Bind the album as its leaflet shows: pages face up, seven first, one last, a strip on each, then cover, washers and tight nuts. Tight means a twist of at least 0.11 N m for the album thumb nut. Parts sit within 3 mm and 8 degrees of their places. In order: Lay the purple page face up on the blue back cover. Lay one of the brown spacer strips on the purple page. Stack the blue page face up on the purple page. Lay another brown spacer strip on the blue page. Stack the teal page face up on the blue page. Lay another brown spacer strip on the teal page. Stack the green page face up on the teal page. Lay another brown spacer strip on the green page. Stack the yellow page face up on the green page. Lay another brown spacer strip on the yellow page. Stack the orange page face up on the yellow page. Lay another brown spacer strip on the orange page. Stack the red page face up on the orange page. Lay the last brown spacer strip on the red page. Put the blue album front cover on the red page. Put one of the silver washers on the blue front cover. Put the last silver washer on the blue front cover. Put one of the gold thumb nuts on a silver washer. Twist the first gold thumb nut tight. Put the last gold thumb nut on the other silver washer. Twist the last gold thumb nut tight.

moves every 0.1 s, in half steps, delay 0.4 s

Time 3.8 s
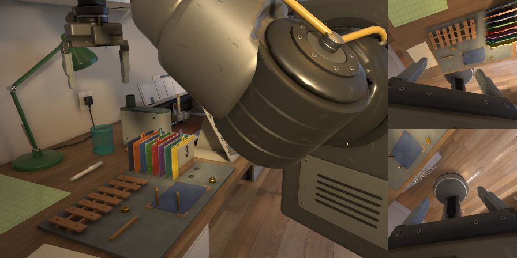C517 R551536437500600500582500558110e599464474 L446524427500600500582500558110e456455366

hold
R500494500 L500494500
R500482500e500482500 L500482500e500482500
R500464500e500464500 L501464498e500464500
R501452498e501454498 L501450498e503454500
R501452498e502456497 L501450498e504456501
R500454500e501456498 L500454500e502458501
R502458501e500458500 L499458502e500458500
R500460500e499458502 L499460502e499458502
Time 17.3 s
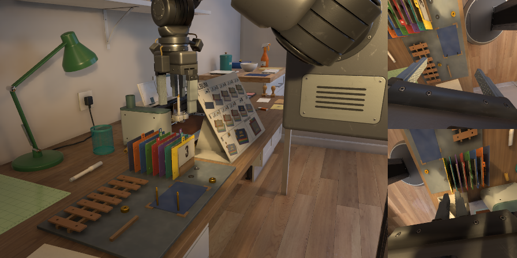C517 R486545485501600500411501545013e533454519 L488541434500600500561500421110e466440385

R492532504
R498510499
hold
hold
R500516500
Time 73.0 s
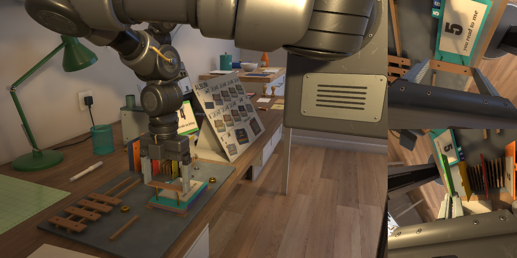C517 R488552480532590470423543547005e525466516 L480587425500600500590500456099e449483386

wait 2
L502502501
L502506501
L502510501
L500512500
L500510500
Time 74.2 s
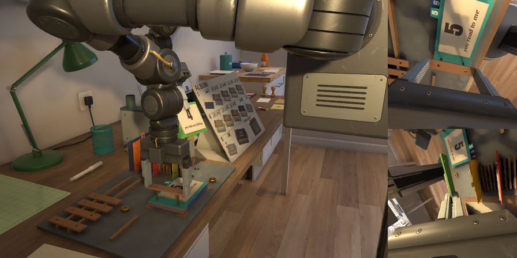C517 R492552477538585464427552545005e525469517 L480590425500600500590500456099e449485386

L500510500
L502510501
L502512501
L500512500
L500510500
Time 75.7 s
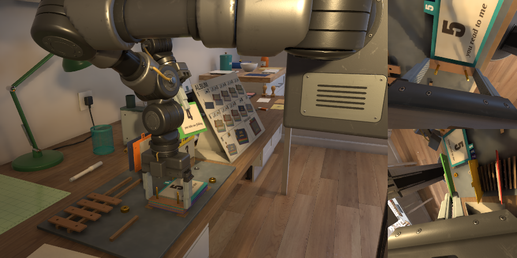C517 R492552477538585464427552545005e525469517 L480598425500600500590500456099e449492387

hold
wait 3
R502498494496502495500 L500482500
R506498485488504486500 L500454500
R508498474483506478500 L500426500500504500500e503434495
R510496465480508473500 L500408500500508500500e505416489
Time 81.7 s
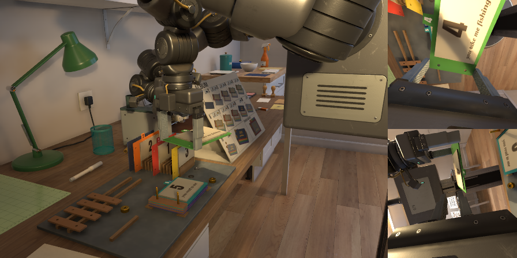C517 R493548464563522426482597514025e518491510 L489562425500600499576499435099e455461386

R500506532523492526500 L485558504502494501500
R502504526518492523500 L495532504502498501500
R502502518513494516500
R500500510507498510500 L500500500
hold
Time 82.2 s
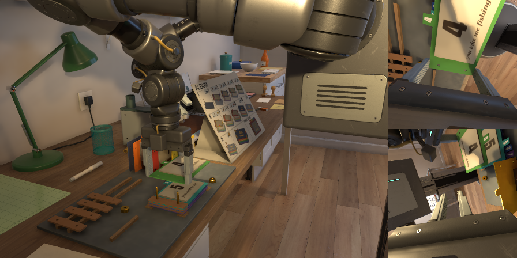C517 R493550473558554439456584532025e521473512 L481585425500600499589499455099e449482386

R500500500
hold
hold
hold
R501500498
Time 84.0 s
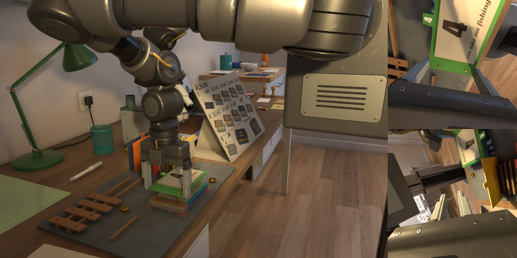C517 R493550476554565446446576537025e523469512 L480591425500600500590500456099e449486386

L500512500
L500510500
L500510500
L500510500
L500510500
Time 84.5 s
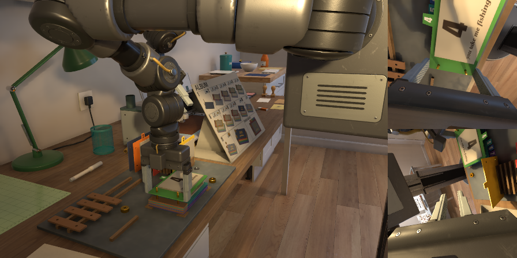C517 R493550476554565446446576537025e522469512 L480594425500600500590500456099e449488387

L500510500
hold
hold
hold
hold
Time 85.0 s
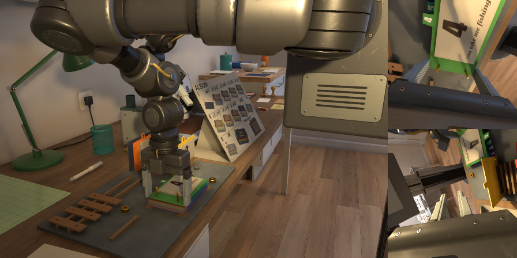C517 R493550476554565446446576537025e522469512 L480597425500600500590500457099e449490387

L502500501500500500514
hold
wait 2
R500506500505498503488
R499514504511496512500
R498522506517494522500 L501482498
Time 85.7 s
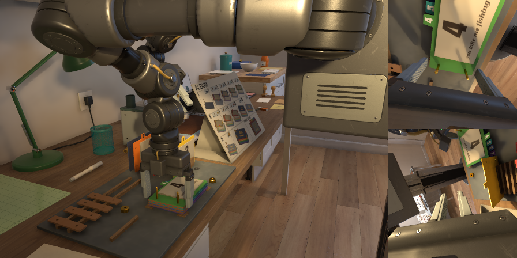C517 R493550476554565446446576537025e522469512 L480597425500600500590500456110e449491388

R499528509520492527500 L501454498
R499530509524492529500e511482508 L485438504
R497528510524492529500e511492515 L460444508
R496530512525492530500e511500520 L432460516
R495530511525492530500e511500520 L413484519
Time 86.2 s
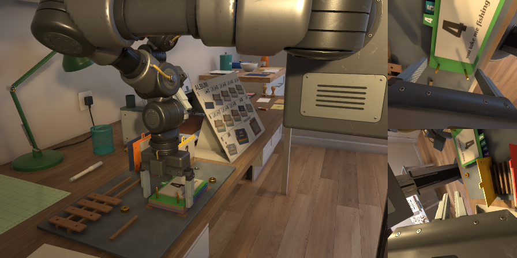C517 R493553477549573452439568540013e523466512 L480596425500600500590500456110e449490387

R495528511524492529500e510496514 L405500521
R496526512524492529500e508488506 L403506522
R496526512524490529500e504490501 L405512524
R495526511524492529500e501492496 L409524521
R496524509523492526500 L418536518
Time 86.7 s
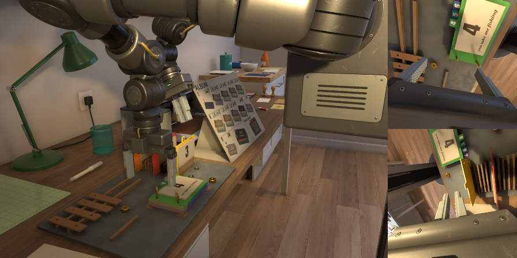C517 R492561479530592473421540547013e526464517 L468584428500600500590500456110e448480382

R497518508518494520500 L435544515502502501500
R497512505511496512500 L456536510
R499504502505498506500 L479518505
L496504502
hold
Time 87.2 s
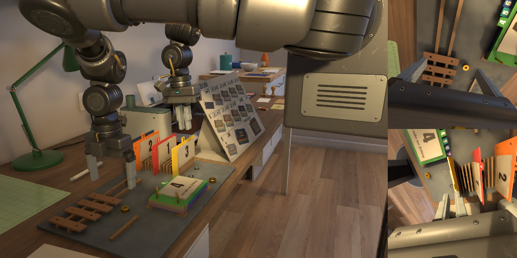C517 R491568482506600495411508545013e527461516 L443589433500600500590499456110e448485383

hold
hold
hold
R499502502
hold
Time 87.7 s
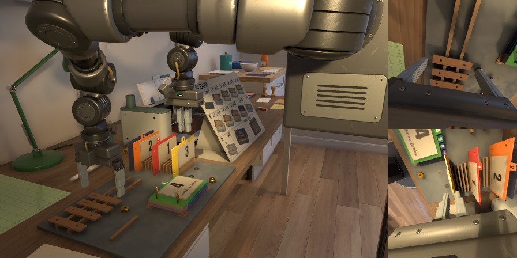C517 R491570483500600500410500544013e527461516 L437594435500600500590500455110e449489385

hold
hold
R500518500e496524509 L502516501
R502536501e492544514 L502532501
R502546501e490548510 L502532501
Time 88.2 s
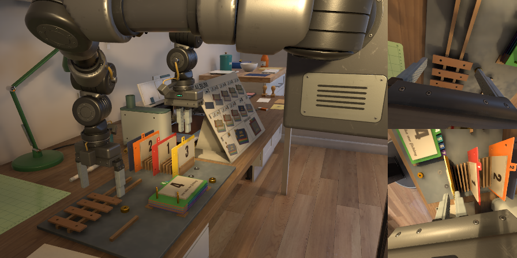C517 R491570483500600500410500544013e527461516 L437594435500600500590500456110e449489385

R500546500 L502520501
R501540498 L502510501
R501532498
R500518500 L500500500
hold
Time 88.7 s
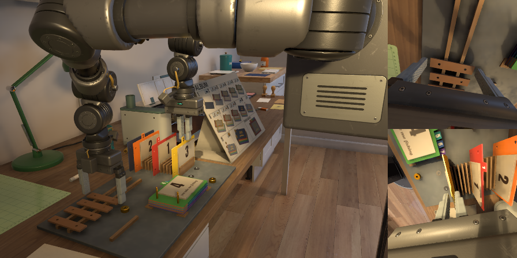C517 R491578483500600500410500544013e525468517 L438600435500600500590500456110e449492386

R500502500
R501500498500500500487 L501500498500500500478
hold
hold
hold
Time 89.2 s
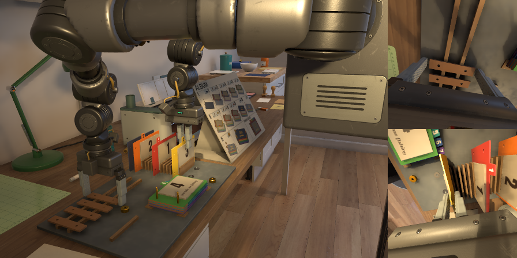C517 R490583483500600500410500544013e524474517 L438600435500600500590500456110e449493387

hold
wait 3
R499496502 L502494501
R499470502 L508468499
R500440500 L523442495
R500416500e520434499 L555444485
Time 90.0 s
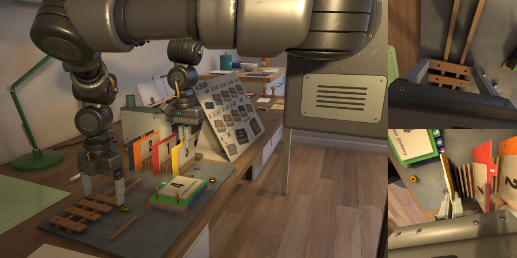C517 R491583483500600500410500544005e524474517 L438601435500600500590500456099e449493387

R500404500e526424498 L584460478
R501398498e530424499 L599472477
R501406498498502499500e530434496 L602476477
R501432496493504490500 L603482475
R503462492485506480500 L601488476
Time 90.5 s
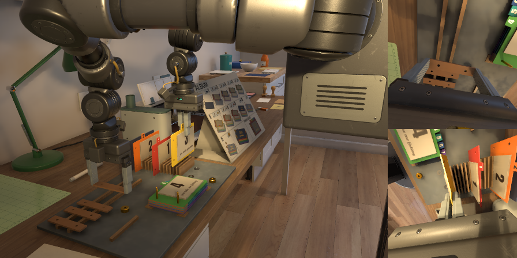C517 R490570483500600500410500544005e526466518 L446591433499600500590501456099e448487383

R503486490478506475500 L591502479
R503498490477506474500 L575512484
R503502490477508474500 L544510490
R504500488478508475500
R503500485480508473500 L503500500
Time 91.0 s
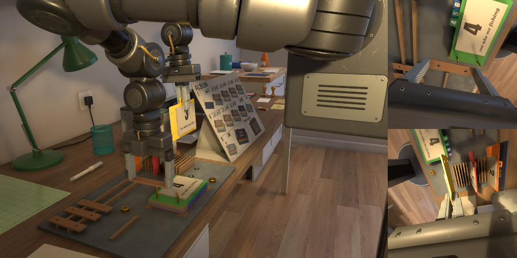C517 R491552482509599493412511546005e532453518 L472586427499600501590501456099e448483381

R502500487481508475500
R503500490483506478500
R502500494486504485500 L500500500
R502500497493502493500
hold
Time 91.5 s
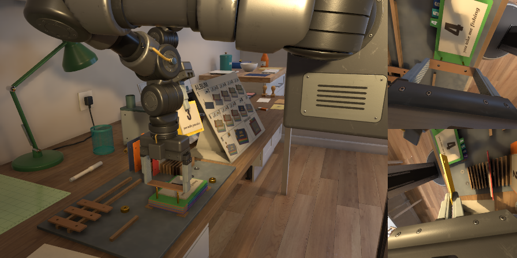C517 R492552478533590470423544547005e527462516 L480587425500600500590500456099e449485385

hold
hold
hold
L500504500
L500508500e503500507
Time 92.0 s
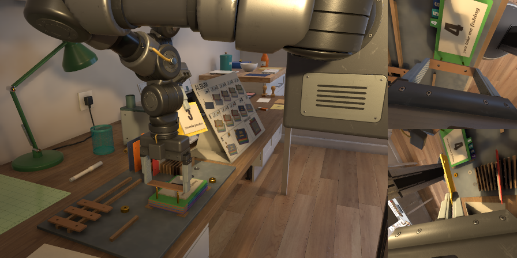C517 R492552477538585464427552545005e526465516 L480587425500600500590500456099e449485385

L500512500
L500510500
L500510500
L500510500
L500510500
L500510500
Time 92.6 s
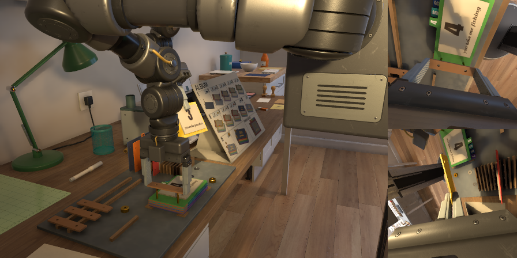C517 R492552477538585464427552545005e526464516 L480589425500600500590500456099e449486385

L500510500
L501512498
L501512498
L500510500
L500510500
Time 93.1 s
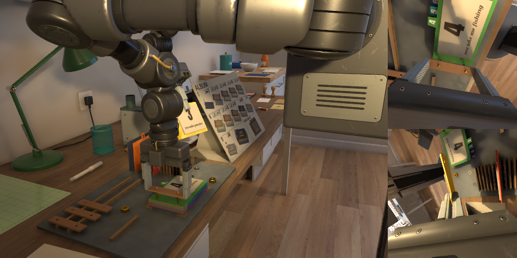C517 R492552477538585464427552545005e526464516 L480592425500600500590500456099e449488386

L500510500
L500510500
L500510500
hold
hold
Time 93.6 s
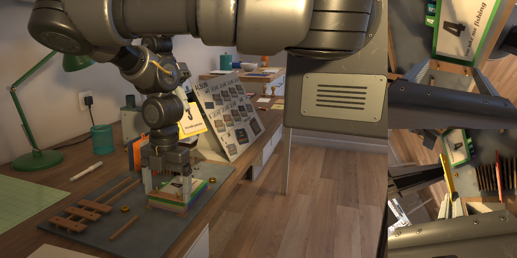C517 R492552477538585464427552545005e526464516 L480595425500600500590500456099e449491386

hold
L502500501500500500514
hold
hold
hold
hold
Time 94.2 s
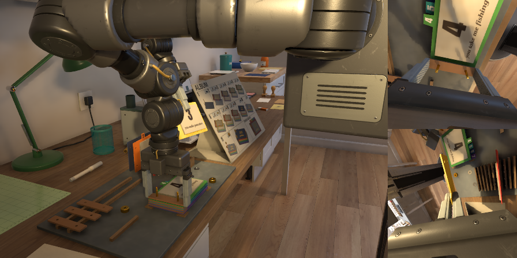C517 R492552477538585464427552545005e526464516 L480597425500600500590500456099e449492386

hold
R502498494496502495500 L500484500
R504496483488504486500 L500454500
R507496473482506477500 L498428499500504500500
R509496467480508473500 L500412497500510500500e503422485
R511494464476508471500 L500402497500516500500e509412484
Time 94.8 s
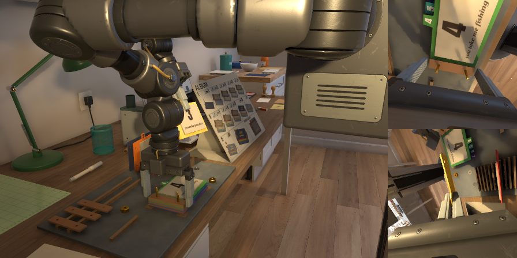C517 R492552477538585464427552545005e526464516 L480597425500600500590500456110e449492386

R511494464475508470500 L501400496498522499500e511412478
R511494464475508470500 L500400497498524499500
R509492463476508471500 L500400497500524500500
R508492464476510471500 L498400496500524500500
R508492464475510470500 L498400496498526499500
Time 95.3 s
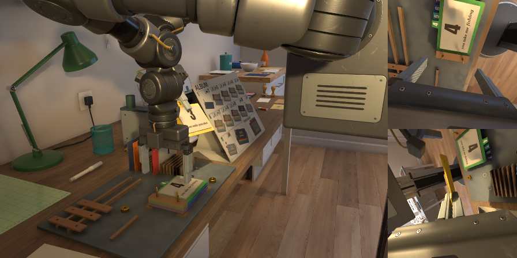C517 R494551470553567448444574538005e520473510 L480575425500600501585501448110e450472382

R509492467475508470500 L510416510498524499500e528432488
R507492466475508470500e500552507 L529438532500524500500
R506492467476510471500e507556522 L538466547500520500500
R506492470475510473500e512562528 L539492549498514499500
R504494473478508475500e513560526 L528506537498508499500
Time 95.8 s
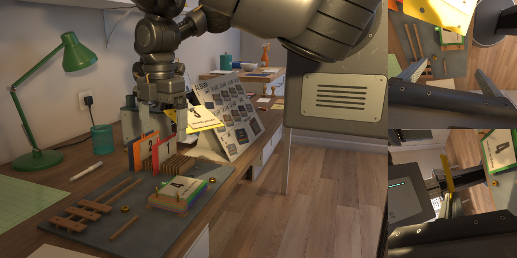C517 R496549461562541433467591525005e517483506 L480551424500600500573500432110e454455374

R502494477482506477500 L515504518
R502494484489506485500
L501500496
hold
R500500500
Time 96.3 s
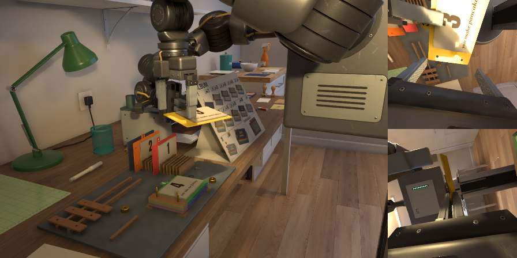C517 R498547453563508423493600505005e518497510 L488543434500600500561500421110e460448384

hold
L500508500
R500500500 L500524500
L500528500
L500518500
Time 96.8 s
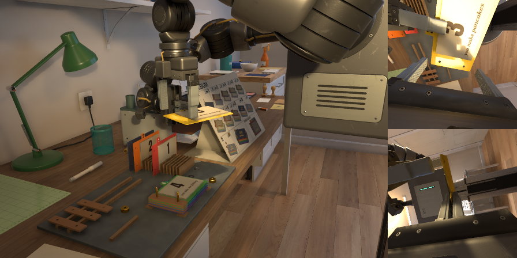C517 R498546450561500421500600500005e519502511 L488543434500600500561500421110e460448385

hold
L500500500502500501500
L500498500502500501478
hold
hold
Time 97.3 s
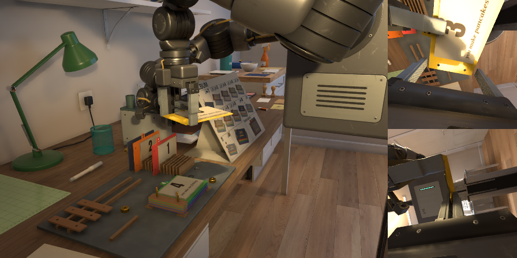C517 R498546451561500421500600500005e519502511 L488548434501600500561499421110e459451387

hold
hold
hold
hold
hold
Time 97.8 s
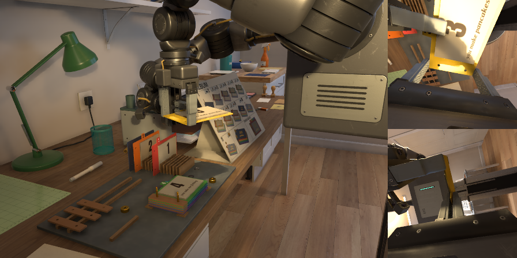C517 R498546450561500421500600500005e519502511 L488548434500600501561500421099e459451386

R500500500500500500520
hold
hold
hold
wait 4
R498500503 L503500495
